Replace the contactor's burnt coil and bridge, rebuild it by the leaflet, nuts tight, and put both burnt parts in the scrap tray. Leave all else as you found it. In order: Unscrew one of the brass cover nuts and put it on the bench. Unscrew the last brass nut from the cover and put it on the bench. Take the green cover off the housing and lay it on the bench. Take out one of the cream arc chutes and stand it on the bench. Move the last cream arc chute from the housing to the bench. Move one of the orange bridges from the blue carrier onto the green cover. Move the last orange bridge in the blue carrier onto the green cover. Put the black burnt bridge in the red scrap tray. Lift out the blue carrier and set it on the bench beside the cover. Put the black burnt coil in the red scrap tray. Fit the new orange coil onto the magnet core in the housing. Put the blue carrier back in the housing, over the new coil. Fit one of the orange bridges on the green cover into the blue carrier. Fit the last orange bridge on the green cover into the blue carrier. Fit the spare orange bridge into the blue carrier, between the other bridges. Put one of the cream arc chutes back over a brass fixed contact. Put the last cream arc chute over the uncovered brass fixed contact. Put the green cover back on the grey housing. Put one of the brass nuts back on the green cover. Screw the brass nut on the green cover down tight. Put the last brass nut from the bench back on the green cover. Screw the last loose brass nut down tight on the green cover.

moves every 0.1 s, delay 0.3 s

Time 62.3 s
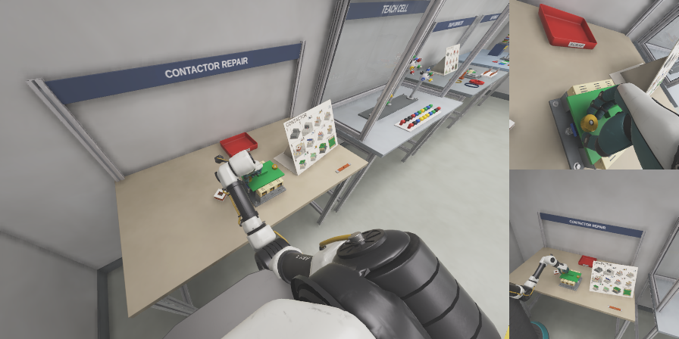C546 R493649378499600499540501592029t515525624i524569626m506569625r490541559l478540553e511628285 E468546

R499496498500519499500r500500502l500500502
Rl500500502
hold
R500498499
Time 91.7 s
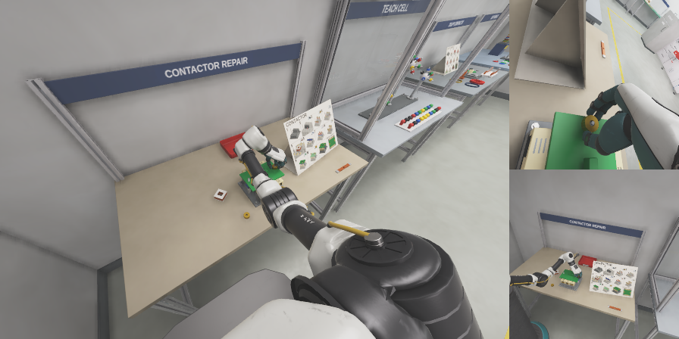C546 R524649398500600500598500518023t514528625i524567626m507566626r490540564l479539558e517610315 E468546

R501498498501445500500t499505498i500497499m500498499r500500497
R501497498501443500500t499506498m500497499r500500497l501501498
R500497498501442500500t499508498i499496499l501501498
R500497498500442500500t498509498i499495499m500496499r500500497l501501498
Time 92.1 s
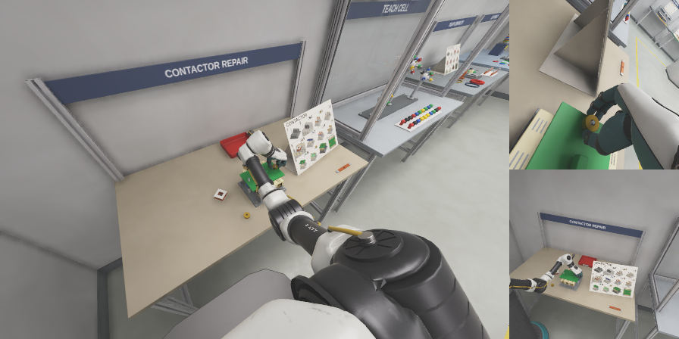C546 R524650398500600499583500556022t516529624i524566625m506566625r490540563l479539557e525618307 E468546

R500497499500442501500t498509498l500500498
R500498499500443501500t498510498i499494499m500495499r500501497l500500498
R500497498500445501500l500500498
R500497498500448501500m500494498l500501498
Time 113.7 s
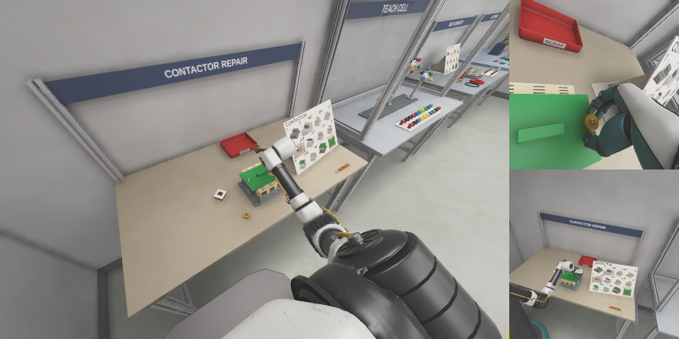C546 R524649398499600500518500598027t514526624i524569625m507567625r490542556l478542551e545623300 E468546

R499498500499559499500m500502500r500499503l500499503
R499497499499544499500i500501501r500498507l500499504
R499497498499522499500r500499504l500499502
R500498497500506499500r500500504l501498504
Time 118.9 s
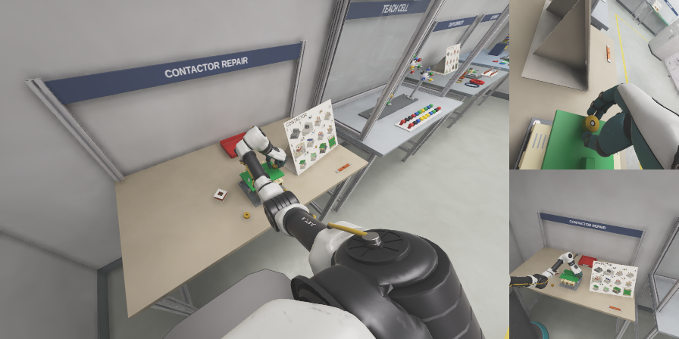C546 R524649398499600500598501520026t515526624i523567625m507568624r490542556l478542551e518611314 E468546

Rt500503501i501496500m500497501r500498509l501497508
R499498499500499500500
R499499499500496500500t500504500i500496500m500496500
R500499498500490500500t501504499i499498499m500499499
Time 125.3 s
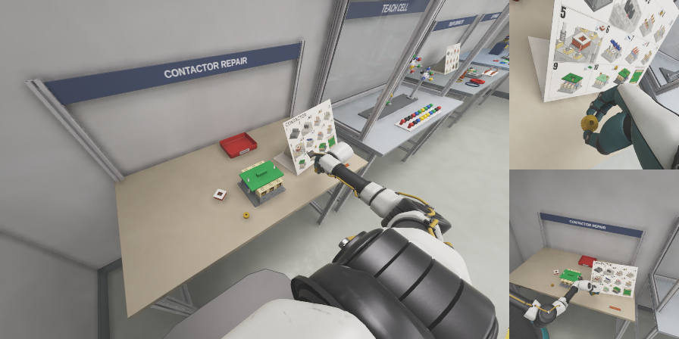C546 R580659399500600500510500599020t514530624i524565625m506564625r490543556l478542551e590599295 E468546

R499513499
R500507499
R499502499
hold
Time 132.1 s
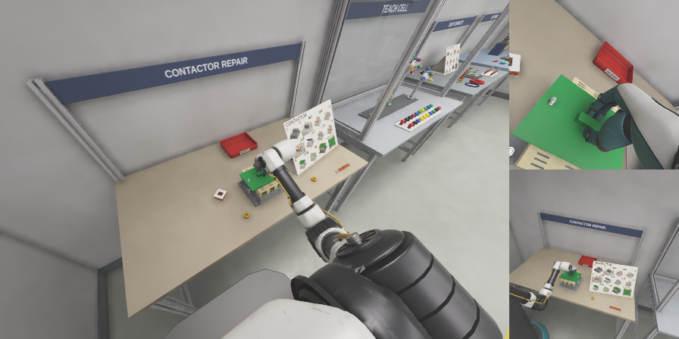C546 R508650388500600500447500585014t515532625i524562626m506562625r490540566l479539560e550624297 E468546

Rt502518494i499491497m499492497
Rt501516494r500500497l501501497
Rr500500497l501500497
Rr500500497l500500498
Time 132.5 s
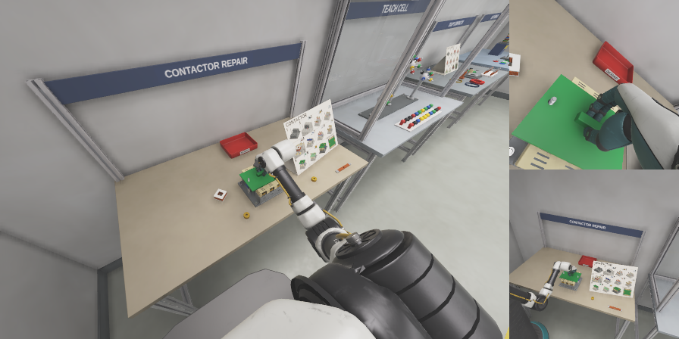C546 R508650388501600500447501585012t515534624i523561625m506561625r490540565l479539558e550624297 E468546

Rm500493497r500500497l500500498
hold
R500495499t502516495r500501497l500501498
R500491499
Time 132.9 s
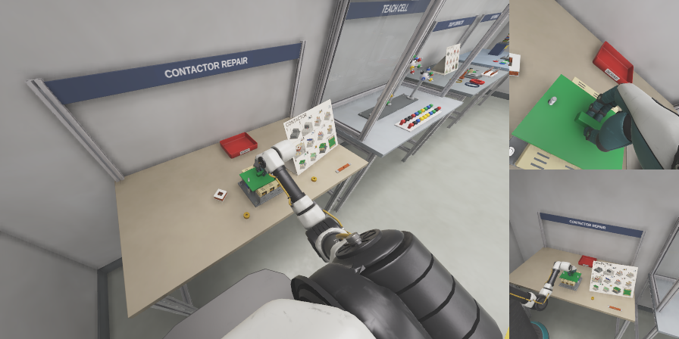C546 R508650388500600500447500585011t515534624i524560625m506561625r490540561l479539555e550624297 E468546

R499485499
R499482499r499501498l500501499
R499478499
R499478499
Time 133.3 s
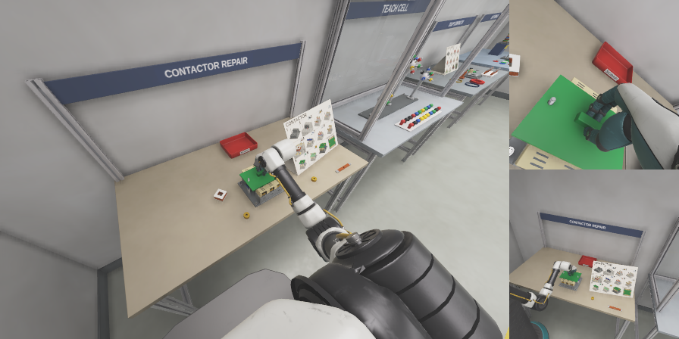C546 R508648388501600500447501585011t515534624i524560625m506561625r490541558l479540552e550624297 E468546

R499481498r500502499l500501499
hold
hold
hold
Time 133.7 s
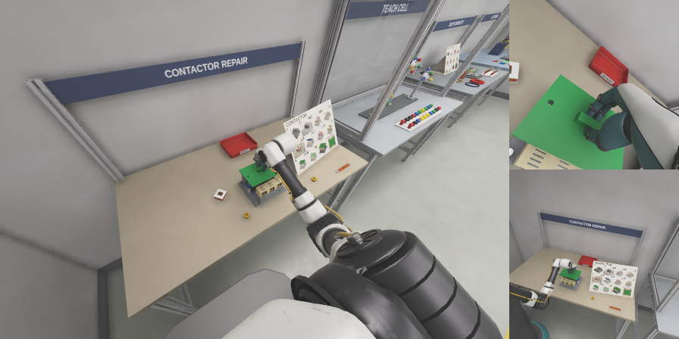C546 R508641388500600500447500585011t515534624i524560625m506561625r490542556l478541551e551622300 E468546

hold
R500497499 B499506500
B497516501
B494528502
B492538504
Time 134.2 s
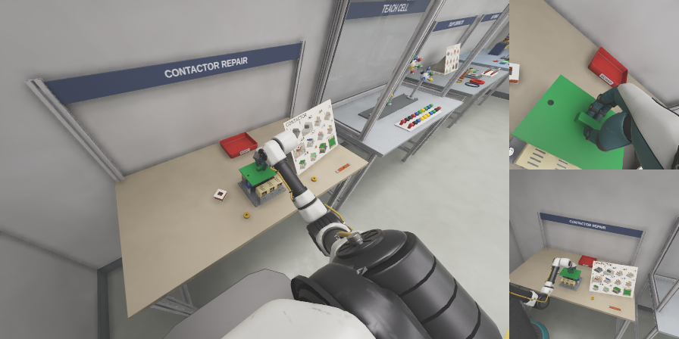C546 R508640388500600500447500585011t515534624i524560625m506561625r490543556l478542551e551622300 E469546

B490547504
B488554504
B488557504
B488557505
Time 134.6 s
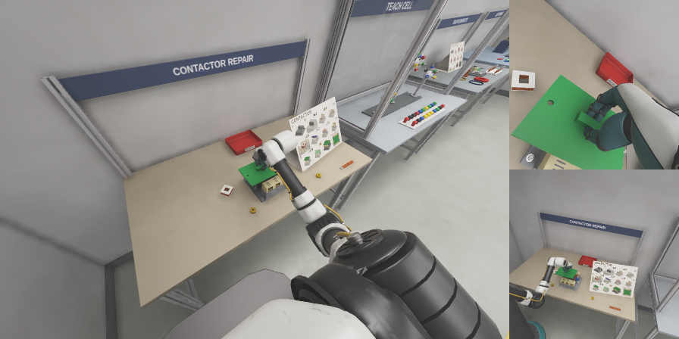C546 R507640387500600500447500585011t515534624i524560625m506561625r490543556l478542551e551622301 E468546

B488556505
B489552505
B491544504
B492536503
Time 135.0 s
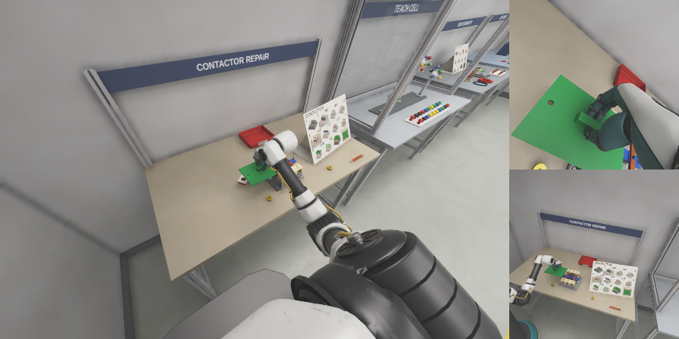C546 R508640388501600500447501585011t515534624i524560625m506561625r490543556l478542551e554622303 E469546

B494525502
B497514501
hold
hold
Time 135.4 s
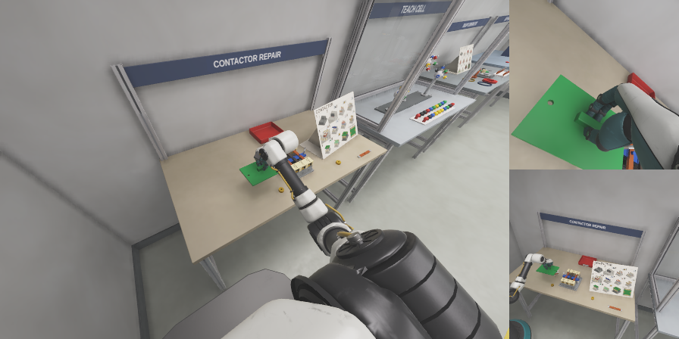C546 R509640388501600500447500585011t515534624i524560625m506561625r490543556l478542551e554622303 E469546

hold
hold
hold
hold
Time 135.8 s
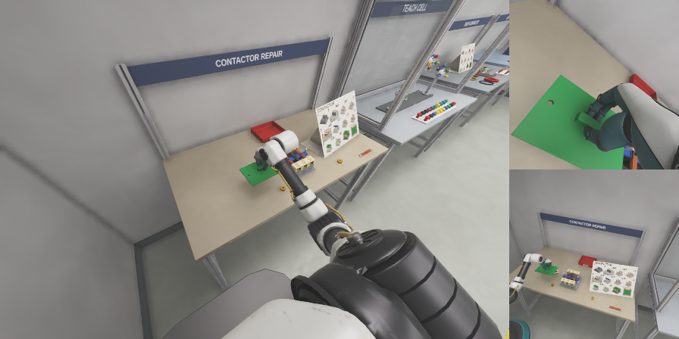C546 R509640388500600500447500585011t515534624i524560625m506561625r490543556l478542551e552621300 E469546

hold
hold
hold
hold
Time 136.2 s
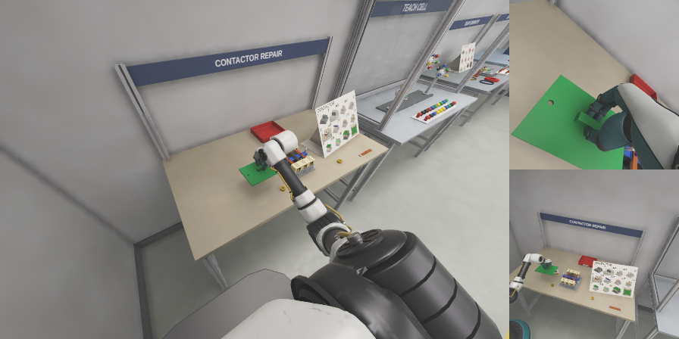C546 R508640388501600500447500585011t515534624i524560625m506561625r490543556l478542551e551622301 E468546

R496504494500507500500
R492510489500515500500
R489515485500519500500
R489515485501520500500
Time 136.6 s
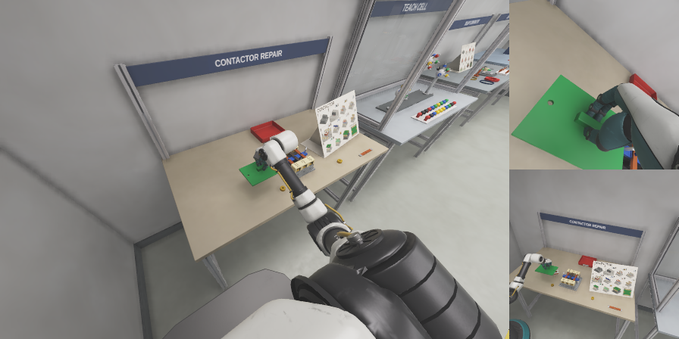C546 R508640388501600500447500585011t515534624i524560625m506561625r490543556l478542551e551622300 E468546

R490515486501520500500
R491515486501520500500
R491515486500520500500
R491515486500520500500
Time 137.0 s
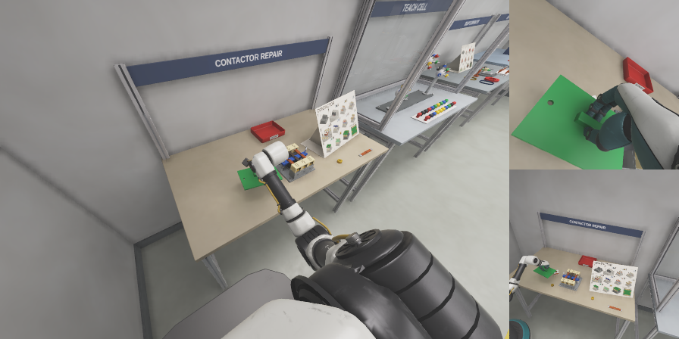C546 R504647383500600500471500596011t515534624i524560625m506561625r490543556l478542551e542628293 E468546

R490515486500520500500
R490515486501520500500
R491514488501519500500
R494513490500517499500
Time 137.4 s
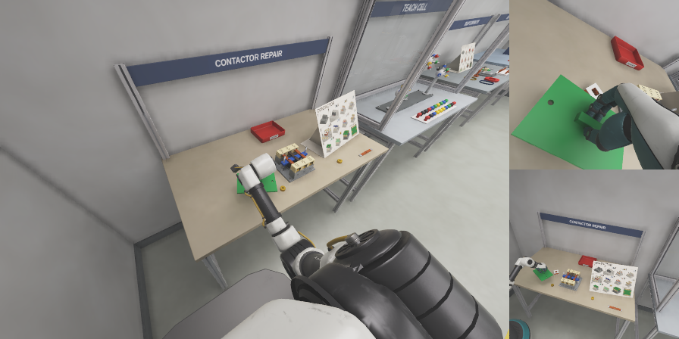C546 R501654378500600500499500600011t515534624i524560625m506561625r490543556l478542551e531632284 E468546

R496518493500511499500
R496523494500505500500
R498525496
R499520498
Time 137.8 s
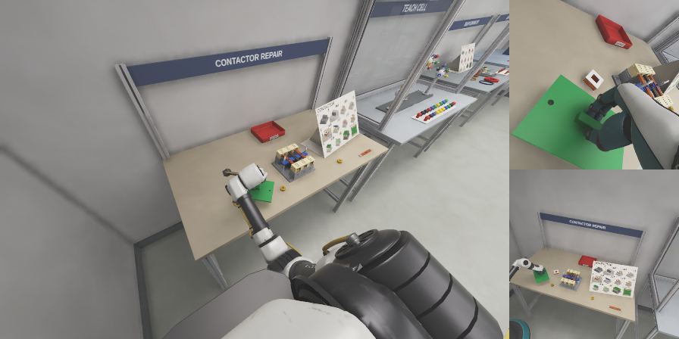C546 R498660374500600501524499597011t515534624i524560625m506561625r490543556l478542551e521633278 E468546

R500515499
R500510498
R500505498
R499500499
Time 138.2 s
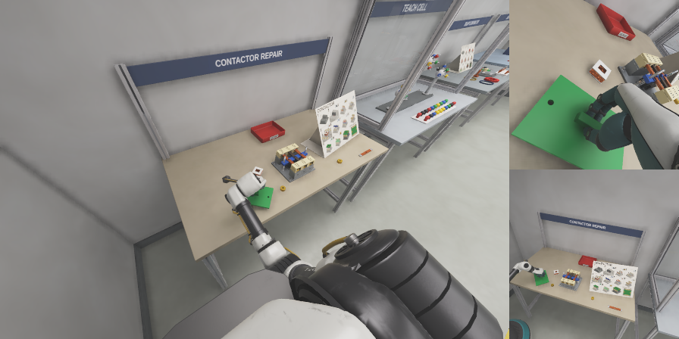C546 R497670373500600501526499597011t515534624i524560625m506561625r490543556l478542551e521634275 E468546

hold
hold
hold
R500498499t501508498i499496499m500496499
Rt500501500i500499500m500499500
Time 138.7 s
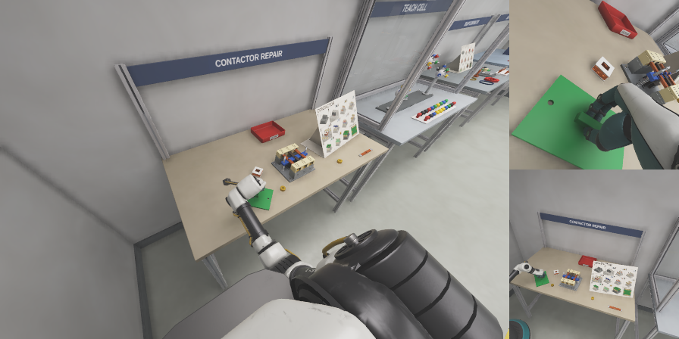C546 R497673373500600501526499597011t515534624i524560625m506561625r490543556l478542551e521634275 E468546

Rt500498500i500502500m500502500
Rt500496500i500504500m500504500
Rt500496500i500505500m500505500
Rt500496500m500503500
Rr500499502l500499501
Rr500498506l500498503
Rr500498504l501498506
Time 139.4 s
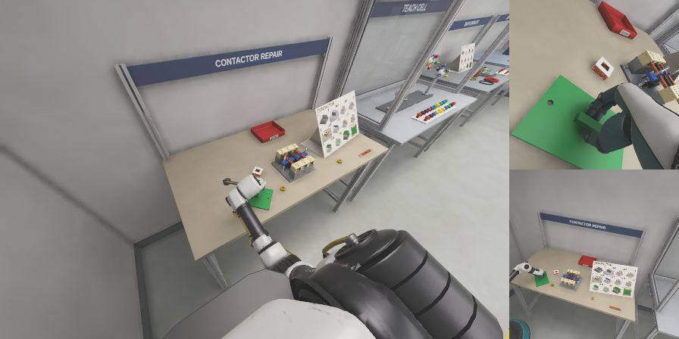C546 R497672373500600501526499597021t515530625i524565626m506565625r490543556l478542551e521634275 E468546

Rr500498506l501499503
R499495499r500499505l501498503
R499487499l501499503
R499476499r500500502
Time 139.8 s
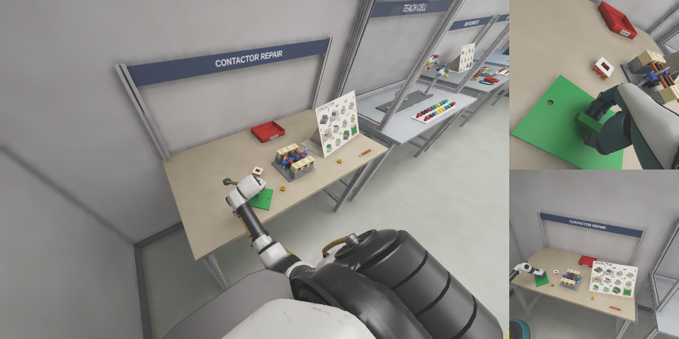C546 R497673373500600501526499597023t515528624i524566626m506566625r490541560l478540555e521634275 E468546

R499467499r500500501
R499461499r500500501l500500501
R500457499l500500501
R500457499
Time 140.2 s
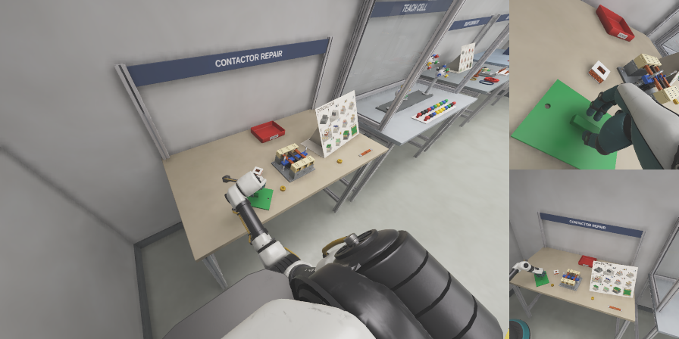C546 R497667373500600501526499597023t515528624i524566626m506566625r490540565l479539558e521634275 E468546

R500457499
R499462499
R499470499
R499480499
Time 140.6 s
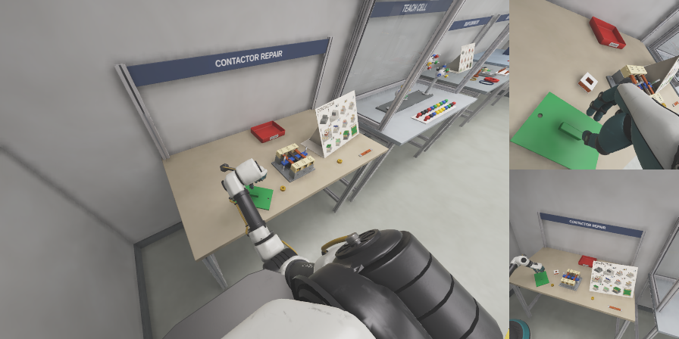C546 R498650373500600501526499597023t515528624i524566626m506566625r490540566l479539559e518633279 E468546

hold
hold
hold
hold
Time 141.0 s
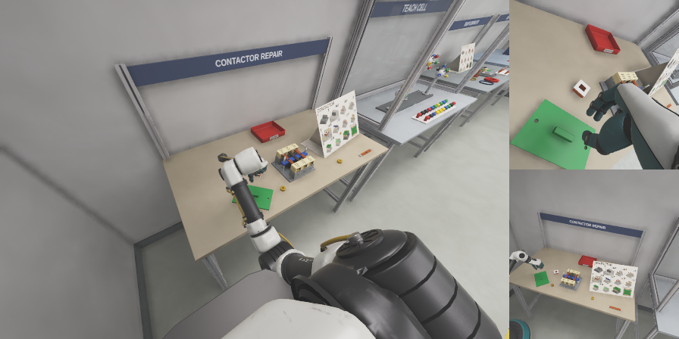C546 R497640373500600501526499597023t515528624i524566626m506566625r490540566l479539559e516631283 E468546

R499498499 B500499500
B503492499
B509478496
B514462493
B518452492
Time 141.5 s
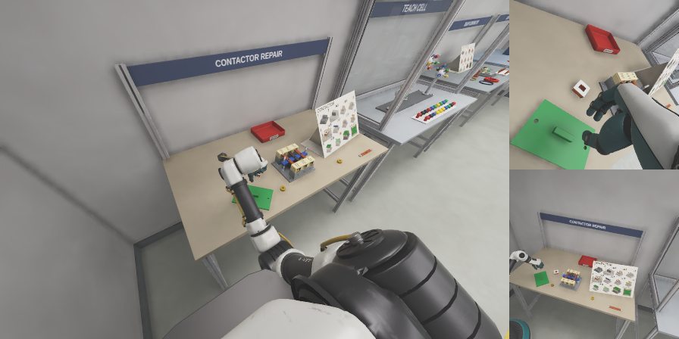C546 R497640373500600501526499597023t515528624i524566626m506566625r490540566l479539559e515630283 E468546

B519449492
B518453492
B514463494
B508479496
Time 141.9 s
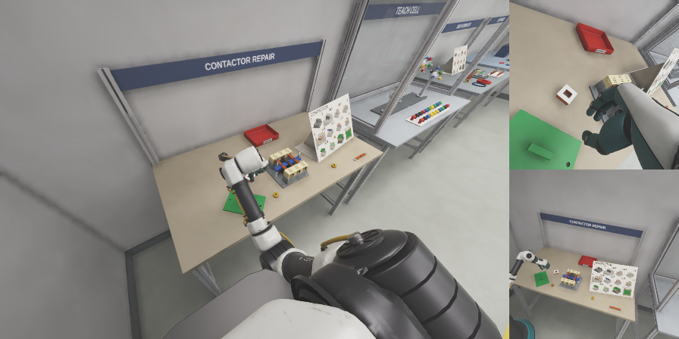C546 R498640374500600501526499597023t515528624i524566626m506566625r490540566l479539559e515630282 E469546

hold
hold
hold
hold
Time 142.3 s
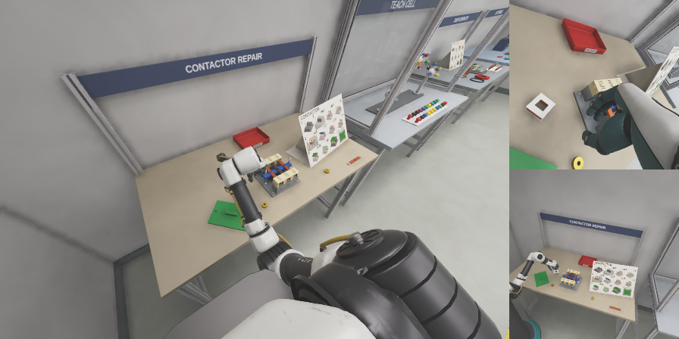C547 R496640371499600500526500597023t515528624i524566626m506566625r490540566l479539559e512630279 E468546

hold
hold
hold
hold
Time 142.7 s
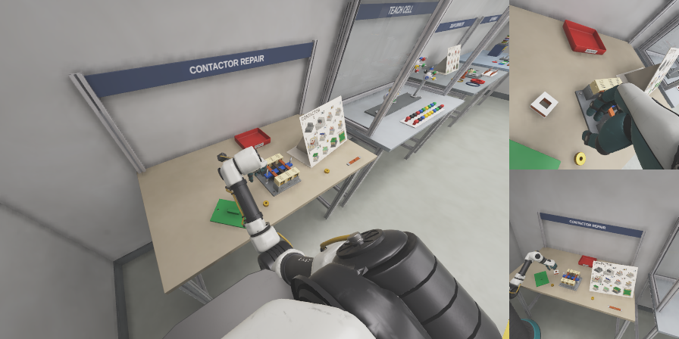C546 R498640374500600501526499597023t515528624i524566626m506566625r490540566l479539559e516630284 E469546

hold
R504498506500495500500t500488500i500511500m500512500
R510498517500491500500t500486500i500513500m500514500
R516498527500486500500t500489500m500511500
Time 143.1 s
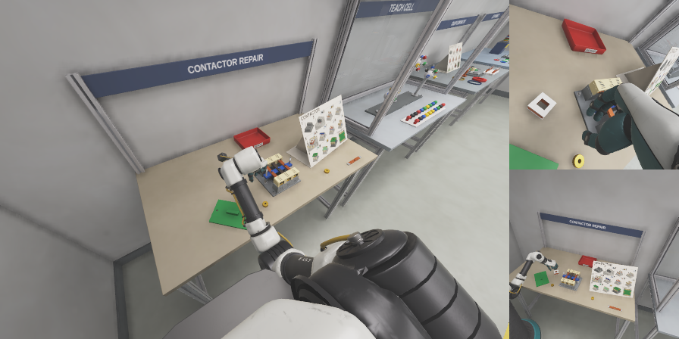C546 R497640373500600501526499597023t515528624i524566626m506566625r490540566l479539559e515630283 E468546

R517498531500483500500
R518498533500481500500
R517497533501481500500
R517497532501481500500
